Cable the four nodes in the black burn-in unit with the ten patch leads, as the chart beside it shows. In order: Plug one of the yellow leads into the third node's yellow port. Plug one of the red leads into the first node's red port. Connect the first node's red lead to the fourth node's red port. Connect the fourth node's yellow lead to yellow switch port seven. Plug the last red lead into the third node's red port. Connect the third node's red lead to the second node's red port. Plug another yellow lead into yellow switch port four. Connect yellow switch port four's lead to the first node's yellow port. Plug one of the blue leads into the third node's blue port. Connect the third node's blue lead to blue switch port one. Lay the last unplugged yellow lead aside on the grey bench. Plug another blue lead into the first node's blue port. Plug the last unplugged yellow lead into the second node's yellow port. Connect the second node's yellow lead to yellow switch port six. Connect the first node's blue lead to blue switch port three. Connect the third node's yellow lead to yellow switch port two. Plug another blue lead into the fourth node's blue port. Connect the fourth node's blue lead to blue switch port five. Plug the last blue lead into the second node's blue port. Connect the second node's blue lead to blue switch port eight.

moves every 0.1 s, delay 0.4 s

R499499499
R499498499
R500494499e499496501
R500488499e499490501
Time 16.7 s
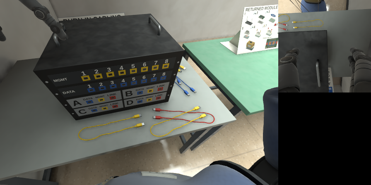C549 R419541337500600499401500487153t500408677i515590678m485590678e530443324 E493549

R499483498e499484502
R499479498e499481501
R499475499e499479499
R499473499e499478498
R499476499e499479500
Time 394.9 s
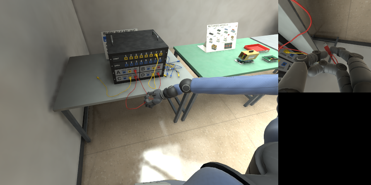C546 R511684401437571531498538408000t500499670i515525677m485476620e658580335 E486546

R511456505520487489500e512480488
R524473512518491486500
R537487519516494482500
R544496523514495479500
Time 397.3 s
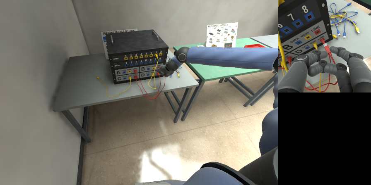C546 R548660456493575566593529477000t500499670i515525677m485476620e648563349 E486546

hold
hold
hold
hold
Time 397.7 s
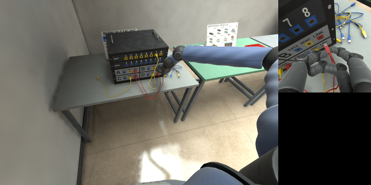C546 R545663466493575566593529477000t500499670i515525677m485476620e642565354 E486546

hold
R498498502
R496498506501500501500
R495498508501501501500
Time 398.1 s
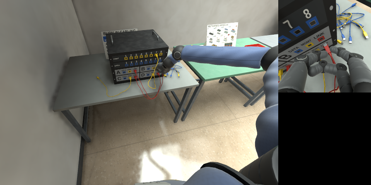C546 R545662467493575566593529477000t500499670i515525677m485476620e642565354 E486546

R496498507501501501500
R497497504
hold
hold
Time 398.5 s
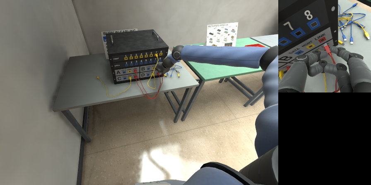C546 R544663469492574566593530477000t500499670i515525677m485476620e641565355 E486546

hold
hold
hold
R498498499
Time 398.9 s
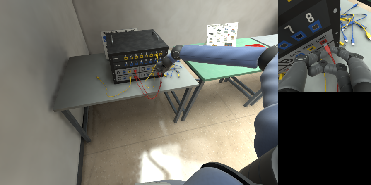C546 R543662471492574567592531476000t500499670i515525677m485476620e640566355 E486546

R498498498
hold
hold
hold
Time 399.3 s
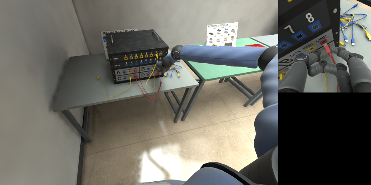C546 R543662471492574567592531477000t500499670i515525677m485476620e640566355 E486546

R499498500
R499498501
R498498502499500501500
R498497502
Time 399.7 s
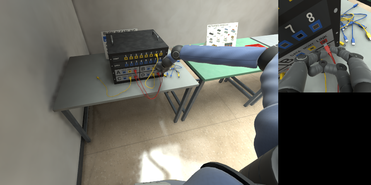C546 R543662470492574567592531477000t500499670i515525677m485476620e640566356 E486546

R499497502
R499498502
R499498502
R499498502500500502500
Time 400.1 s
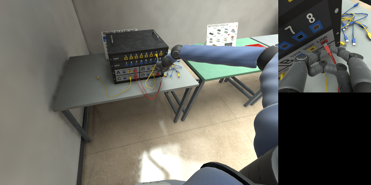C546 R543662471492574566592532476000t500499670i515525677m485476620e639566356 E486546

R499497502
R499498501499500502500
R498498501500500501500
R498498501501500498500
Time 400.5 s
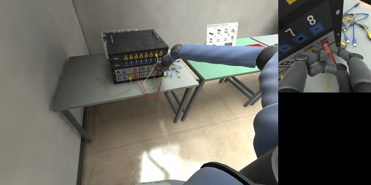C546 R542662473491574566592532476000t500499670i515525677m485476620e639566356 E486546

R498499501501500496500
R498499501501500495500
R498499500501500496500
R499498501
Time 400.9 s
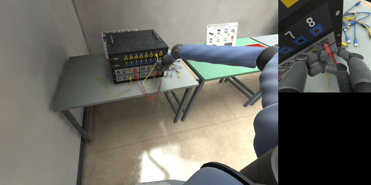C546 R542662474490574566591534476000t500499670i515525677m485476620e639566356 E486546

R499498501500500500500
R499498501499500502500
R499498501499500503500
hold
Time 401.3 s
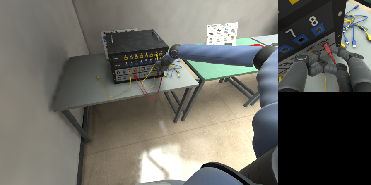C546 R542662474494574567593529476000t500499670i515525677m485476620e637566358 E486546

hold
hold
R498498502
R497498505
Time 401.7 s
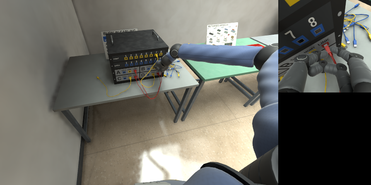C546 R542662474492575566592531476000t500499670i515525677m485476620e637566358 E486546

R496498507
R496498508
R496498509
R497499508
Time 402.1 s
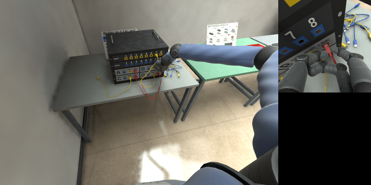C546 R542662475492575566592531476000t500499669i515525677m485476620e637566358 E486546

R497499509
R497498509
hold
R498499506
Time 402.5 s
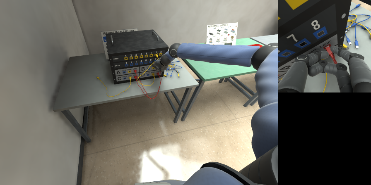C546 R541662477492575566592531476000t500501668i515527677m485476620e635566359 E486546

R500499502
R501499500
R502499497
R503499495
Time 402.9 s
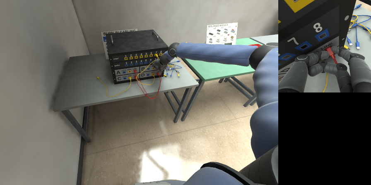C546 R540662479492575566592531476000t500502667i515529677m485476620e634567361 E486546

hold
hold
hold
hold
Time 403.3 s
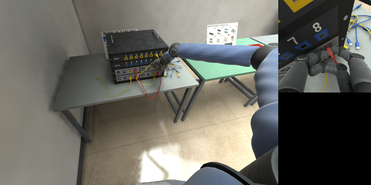C546 R541662478492574566592531476000t500501668i515528677m485476620e635567359 E486546

hold
Rt500491506i500502499
Rt500481507i500512500
R500499497500500500500t500486503i500513500
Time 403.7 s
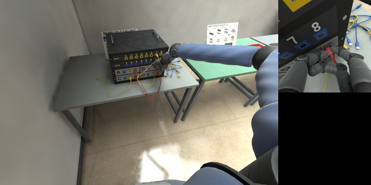C546 R541662477492574566592532476000t500500669i515527677m485476620e636566358 E486546

Rt500488500i500514500
Rt500488500i500503501
Rt500489499i500497500
Rt500489499
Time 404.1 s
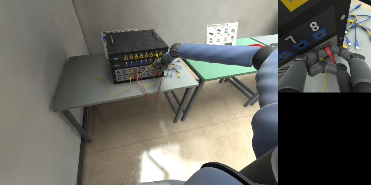C546 R542662477492574566592531476000t500490674i515532677m485475619e636566358 E486546

Rt500489499i500496500
Rt500493498
Rt500499498
Rt500505498
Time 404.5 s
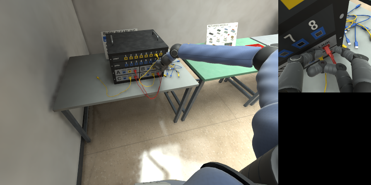C546 R542662477491574567592531477002t500482671i515537678m485475619e637567358 E486546

R498497501t500511500
Rt500512502
R500495497t500509504
R501489489t500501504
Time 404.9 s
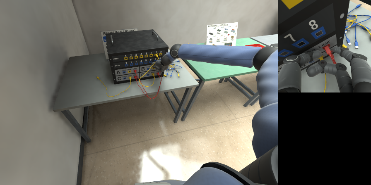C546 R542662477491574567592532477004t500479668i515535678m485475619e637567358 E486546

R503482478t500496501
R506479466
R509479458t500497498
R510482453t500499498e525492479
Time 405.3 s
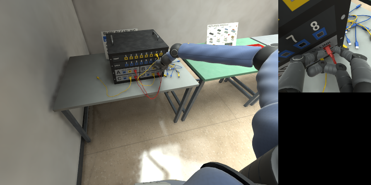C546 R542661476491574567592531477000t500491670i515535678m485475619e637566358 E486546

R510484450e525490478
R511485450
R511486451
R511486452
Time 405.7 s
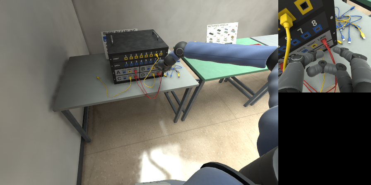C546 R545653461491574567592532477000t500487670i515534678m485475619e645563352 E486546

R510488457
R507490467
R503493479
R501497491
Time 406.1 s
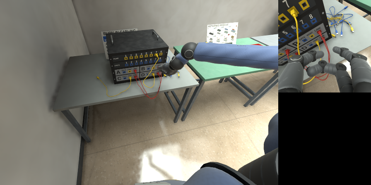C546 R550647441491574567592532477000t500487669i515534678m485475619e656560342 E486546

hold
hold
R499498498
hold
